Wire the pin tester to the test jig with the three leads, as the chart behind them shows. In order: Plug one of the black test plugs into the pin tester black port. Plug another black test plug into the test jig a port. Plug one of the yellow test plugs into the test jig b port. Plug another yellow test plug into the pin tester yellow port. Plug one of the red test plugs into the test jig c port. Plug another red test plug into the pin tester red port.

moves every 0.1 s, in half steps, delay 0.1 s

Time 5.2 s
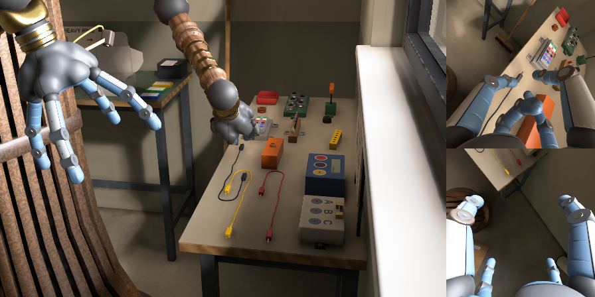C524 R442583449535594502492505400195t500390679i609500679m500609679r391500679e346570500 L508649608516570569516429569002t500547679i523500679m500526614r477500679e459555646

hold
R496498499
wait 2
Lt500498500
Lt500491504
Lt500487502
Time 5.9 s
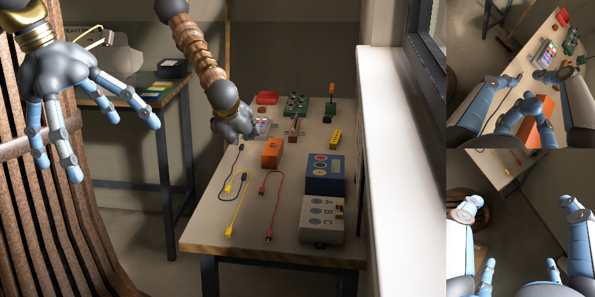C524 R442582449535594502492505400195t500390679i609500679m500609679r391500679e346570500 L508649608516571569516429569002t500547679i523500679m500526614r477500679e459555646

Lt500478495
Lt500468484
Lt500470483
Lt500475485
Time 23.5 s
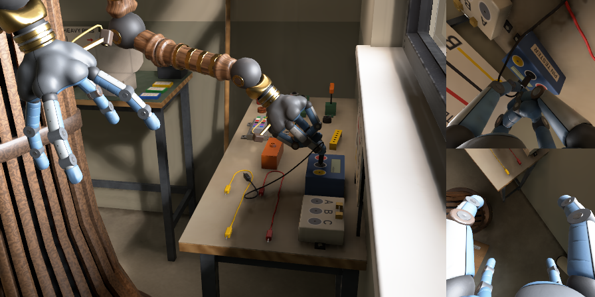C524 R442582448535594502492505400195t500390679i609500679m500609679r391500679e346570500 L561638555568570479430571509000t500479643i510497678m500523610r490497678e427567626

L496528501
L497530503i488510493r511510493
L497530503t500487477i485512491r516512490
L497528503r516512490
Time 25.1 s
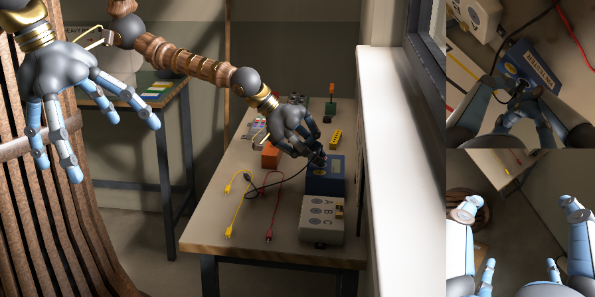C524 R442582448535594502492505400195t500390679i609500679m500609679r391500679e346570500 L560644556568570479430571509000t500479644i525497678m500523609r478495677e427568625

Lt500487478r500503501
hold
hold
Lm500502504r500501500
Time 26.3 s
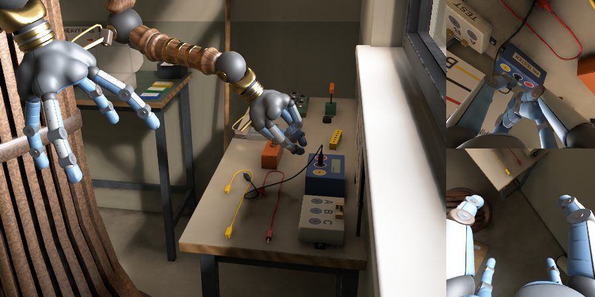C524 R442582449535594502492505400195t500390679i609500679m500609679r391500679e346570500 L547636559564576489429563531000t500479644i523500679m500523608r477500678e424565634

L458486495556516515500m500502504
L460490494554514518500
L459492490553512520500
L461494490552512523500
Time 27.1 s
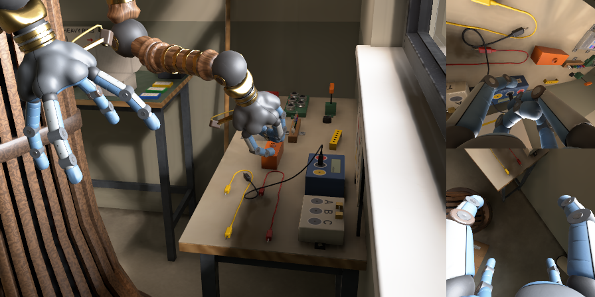C524 R442582448535594502492505400195t500390679i609500679m500609679r391500679e346570500 L530634557539583539432497573000t500479644i523500679m500523608r477500678e431570608

L465508484535512543500
L463510485532514546500m500502504
L464514487529516549500
L464518487525518551500
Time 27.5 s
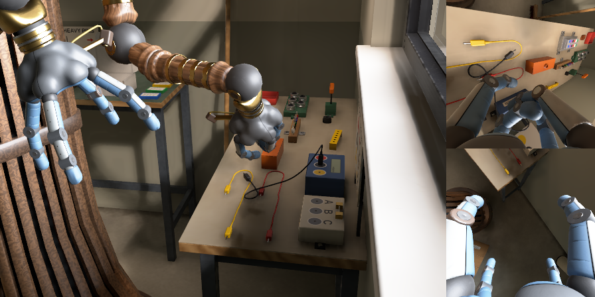C524 R442582448535594502492505400195t500390679i609500679m500609679r391500679e346570500 L521636554516580557448458574000t500479643i523500679m500523608r477500678e432569586

L465526490522522554500
L470536493518524553500
L478546499514520542500
L489548504509514528500e525480449
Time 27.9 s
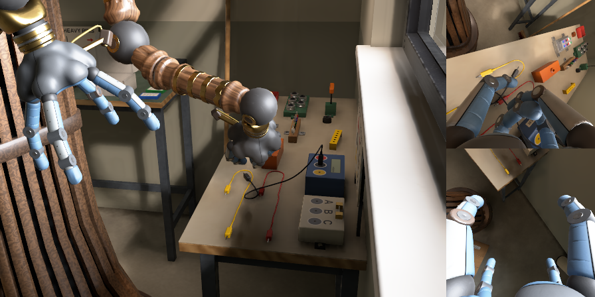C524 R442582448535594502492505400195t500390679i609500679m500609679r391500679e346570500 L514643552496573568483432572000t500479643i523500679m500523608r477500678e437565569

L495532504503506514500
L497512503499502504500
Lm500502504
hold
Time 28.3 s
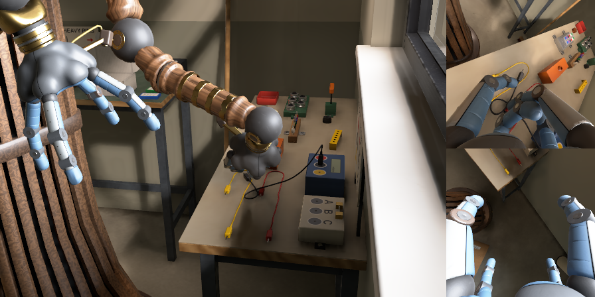C524 R442582448535594502492505400195t500390679i609500679m500609679r391500679e346570500 L513648553492570571493429570000t500479644i523500679m500524607r477500678e441562562

hold
hold
hold
L498500501
L496504514499496503500
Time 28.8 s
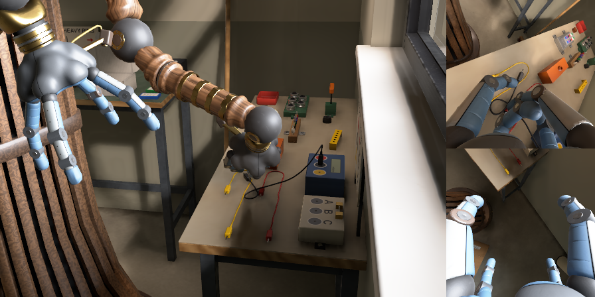C524 R442582448535594502492505400195t500390679i609500679m500609679r391500679e346570500 L513648553492571570493429570000t500479643i523500679m500523608r477500678e441562563

L491510537498488507500
L488516552499482509500
L489518556497482509500m500502504
L489518556497482511500
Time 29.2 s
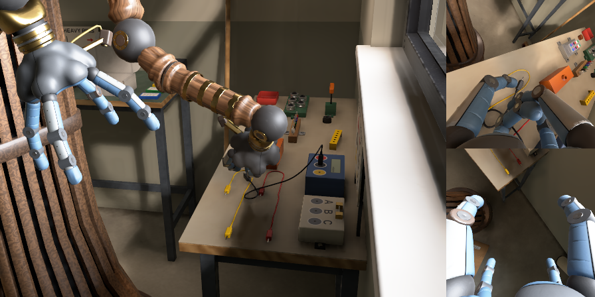C524 R442582448535594502492505400195t500390679i609500679m500609679r391500679e346570500 L511651560482571568490430570000t500479644i523500679m500523607r477500678e442563565

L487516557497482511500
L487518544498486507500
L490524528
L494524513
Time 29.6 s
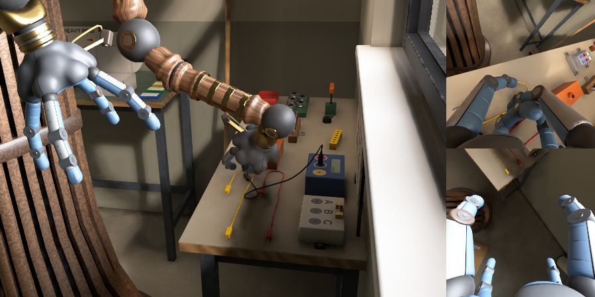C524 R442582448535594502492505400195t500390679i609500679m500609679r391500679e346570500 L508656571470570564486430570000t500479643i523500679m500523608r477500678e444564568

L497518505500500500500
L498510501
hold
L504500499
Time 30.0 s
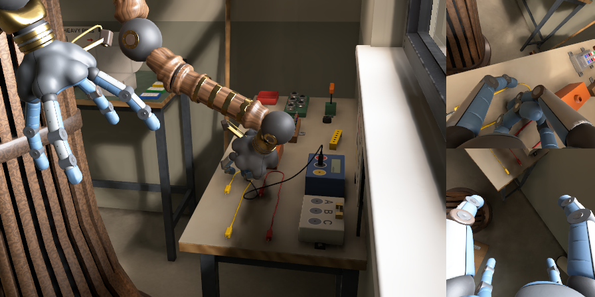C524 R442582448535594502492505400195t500390679i609500679m500609679r391500679e346570500 L508659571469570564486430570000t500479644i523500679m500523607r477500678e445563568

L512500492t500485473
L518500485499500498500
L519498481502500493500t500485476
L515500480503500491500t500487479
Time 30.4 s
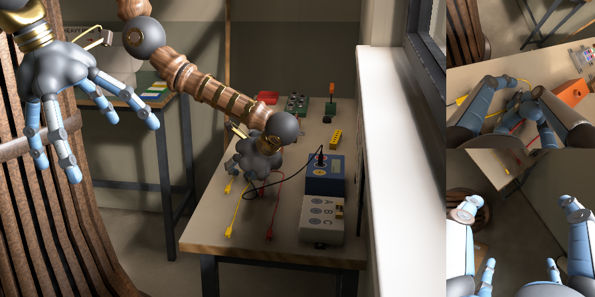C524 R442582448535594502492505400195t500390679i609500679m500609679r391500679e346570500 L511660569470570565486430570000t500478641i523500679m500523608r477500678e448562565

L511502477504500486500t500487479
L504500482504500486500t500487479
L496500489503502489500
L492500496
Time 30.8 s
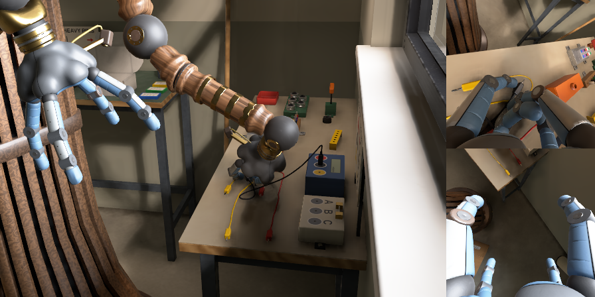C524 R442582448535594502492505400195t500390679i609500679m500609679r391500679e346570500 L513660565477571567479429567000t500478644i523500679m500523607r477500678e450560562

L494500500499500498500t500487478m500502504
hold
hold
L501498502
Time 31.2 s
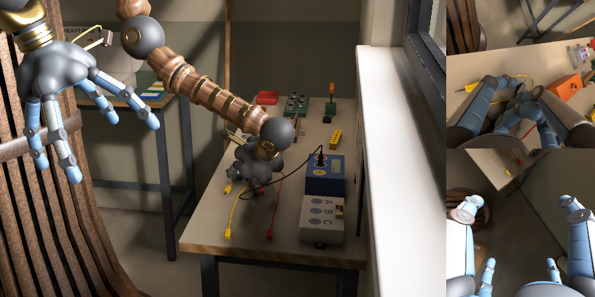C524 R442582448535594502492505400195t500390679i609500679m500609679r391500679e346570500 L512660564478571567478429567000t500478642i523500679m500523608r477500678e448561563

hold
hold
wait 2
Li492500499r508500499
hold
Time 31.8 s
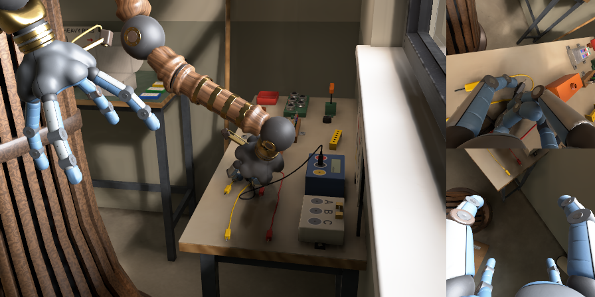C524 R442582448535594502492505400195t500390679i609500679m500609679r391500679e346570500 L513660564478571567478429567000t500478644i522500679m500523607r478500678e448561563

L499500503i492500500m500502504r508500500
Li491500499r509500499
L499498503i490500497r510500497
Li489501496r511500496
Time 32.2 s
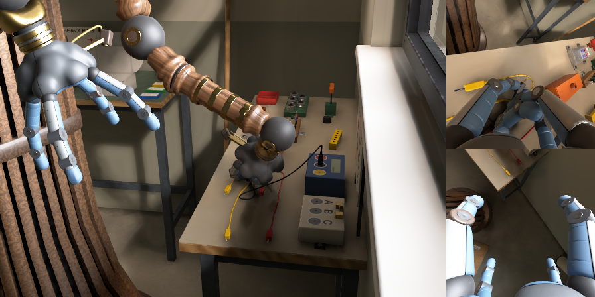C524 R442582448535594502492505400195t500390679i609500679m500609679r391500679e346570500 L513660564478571567478429567000t500478642i515500679m500523607r485500679e448561563

Li487501494r513500494
hold
hold
Lt500488481
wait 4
L499500503
hold
hold
L499510503
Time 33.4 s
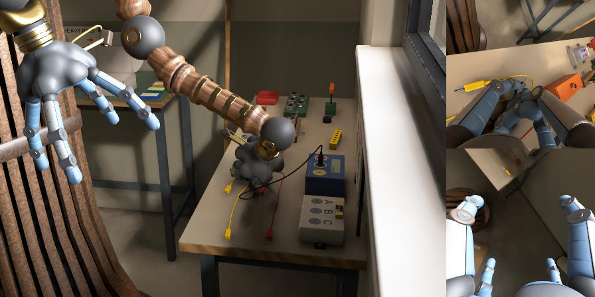C524 R442582448535594502492505400195t500390679i609500679m500609679r391500679e346570500 L513660564478571567478429567000t500478642i514501680m500522608r486501680e448561563

L497518503
L497518505
L496516508t500488479
L496506508m500503502
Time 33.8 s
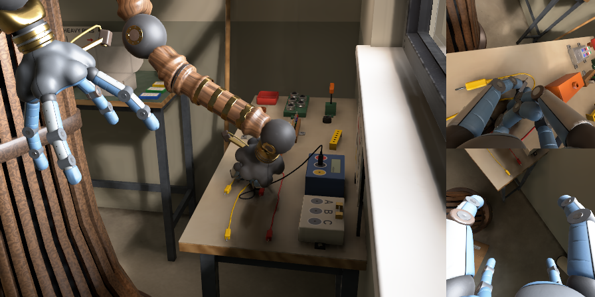C524 R441582448535594502492505400195t500390679i609500679m500609679r391500679e346570500 L513661563478571567478429567000t500478643i513506679m500523607r486506679e450560561

L497490509t500487479m500504500
L498460507497496497500t500488481m500504501
L501432502492494490500i487500494m500503503r512499494e453520530
L505422490483486480500
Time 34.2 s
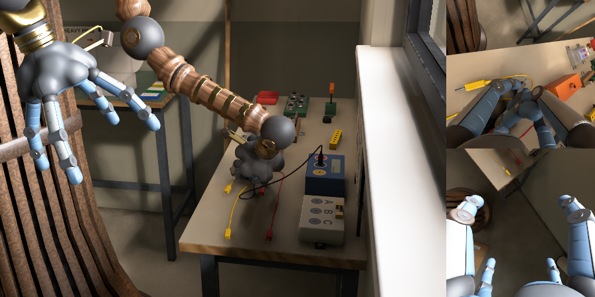C524 R442583448534594502492505400195t500390679i609500679m500609679r391500679e346570500 L513658564478572566477430568000t500478642i514501680m500523607r486501680e446562564

L511428482474480473500
L518444473468476468500
L524458465466476467500
L527472461466476467500
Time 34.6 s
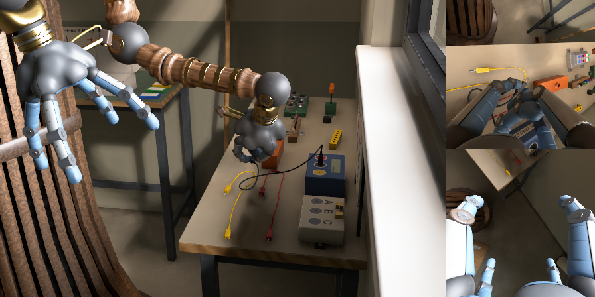C524 R441582448535594502492505400195t500390679i609500679m500609679r391500679e346570500 L516643559487586550455450574000t500478643i513503680m500523607r486501680e436567576

L527482460468476466500
L525488460468474466500
L525492460466476467500
L525494460463476466500
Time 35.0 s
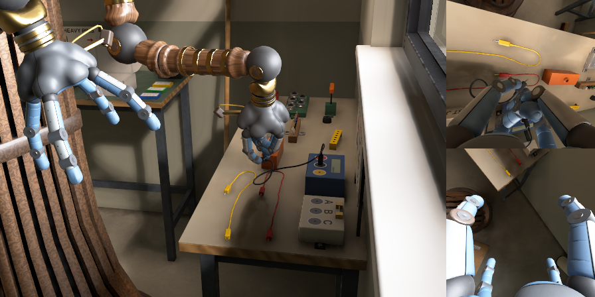C524 R442582448535594502492505400195t500390679i609500679m500609679r391500679e346570500 L523639550504596527433482572000t500478642i513503681m500523607r486501680e433569588

L525494460463476464500
L524494458465476465500
L524496458465476465500
L523496456463476464500e504496568
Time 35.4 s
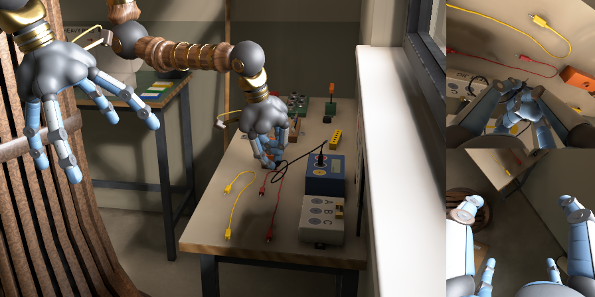C524 R442582448535594502492505400195t500390679i609500679m500609679r391500679e346570500 L530638540527596506421518558000t500478642i513503681m500523607r486501680e432570604

L525496454463478464500e504496558
L528496451463478466500e501496534
L531500448465476465500
L535506442468478466500
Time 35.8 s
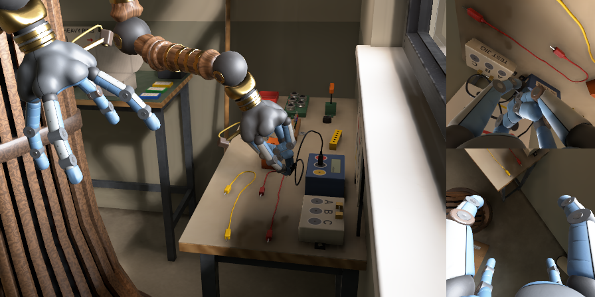C524 R442582448535594502492505400195t500390679i609500679m500609679r391500679e346570500 L537637529551585490422551535000t500478642i513503681m500523607r486501680e432569614

L539514439472482472500
L535524453481490481500
L526532470
L515524487
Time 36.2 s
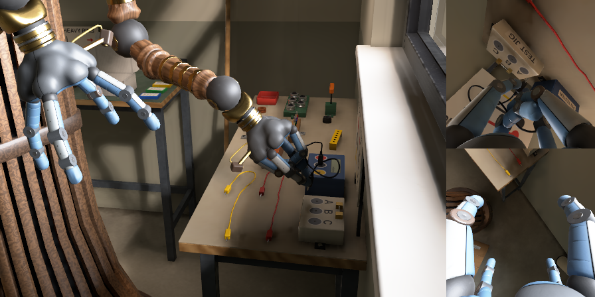C524 R442582448535594502492505400195t500390679i609500679m500609679r391500679e346570500 L546640518569571484430571514000t500478641i513503681m500523607r486501680e431570607

L503510497
L499502504
L499502503
hold
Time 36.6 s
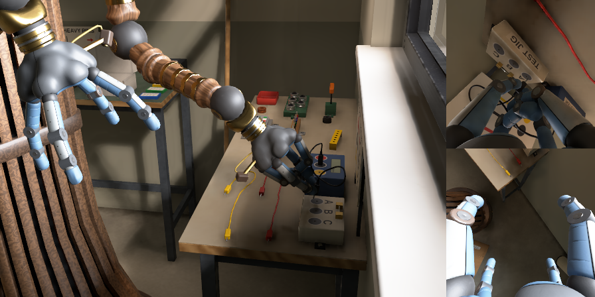C524 R442582448535594502492505400195t500390679i609500679m500609679r391500679e346570500 L548643516569570483431571513000t500478643i513503681m500523607r486501680e431570603

hold
hold
hold
hold
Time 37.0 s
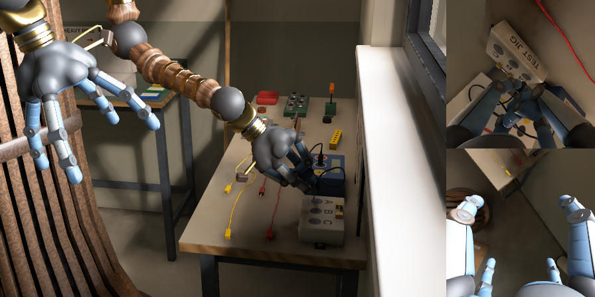C524 R442582448535594502492505400195t500390679i609500679m500609679r391500679e346570500 L549644516569570483431571513000t500478642i513503681m500523607r486501680e431570602

L500498500496500499500
L501500496491500499500
L503504497
L505504503
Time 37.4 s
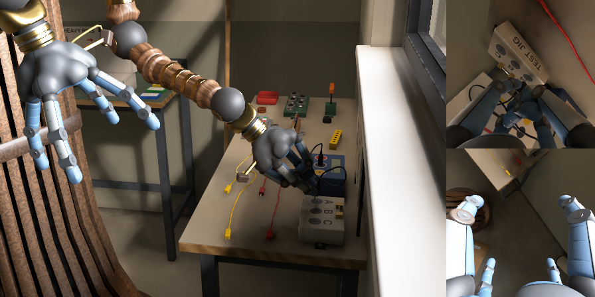C524 R442582448535594502492505400195t500390679i609500679m500609679r391500679e346570500 L549644515570569481432572511000t500478642i513503681m500523607r486501680e431570603

L505502503
L503504503
L499504503
L496506501
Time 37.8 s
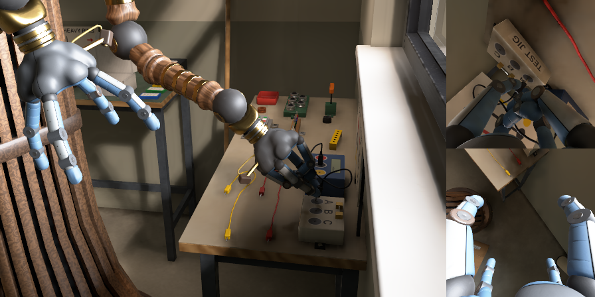C524 R442582448535594502492505400195t500390679i609500679m500609679r391500679e346570500 L550645515570569480432572510000t500478642i513502681m500523607r487501680e431570602

hold
hold
hold
hold
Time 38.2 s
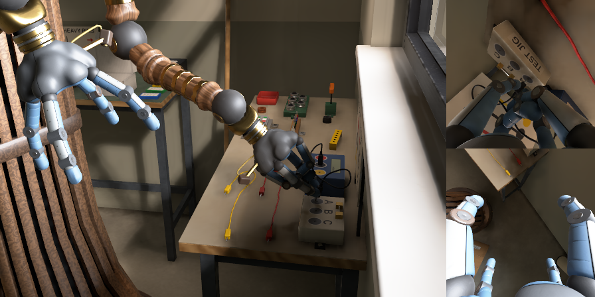C524 R442582448535594502492505400195t500390679i609500679m500609679r391500679e346570500 L550645515570569480432572510000t500478641i514501681m500523607r487499680e431570602

hold
hold
L499496503
L499490503
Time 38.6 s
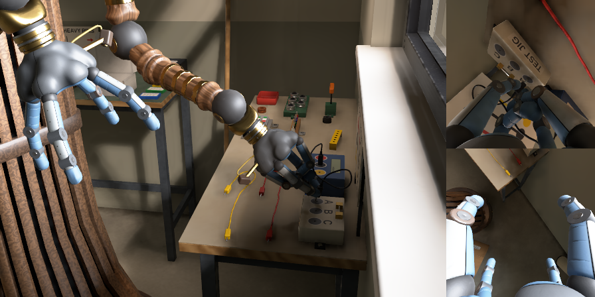C524 R442582448535594502492505400195t500390679i609500679m500609679r391500679e346570500 L550645515570569480432572510000t500478642i514501681m500523607r487499680e431570602

L497492503496500495500
L495496504492500490500
L495498504492500490500
L494498502492500490500
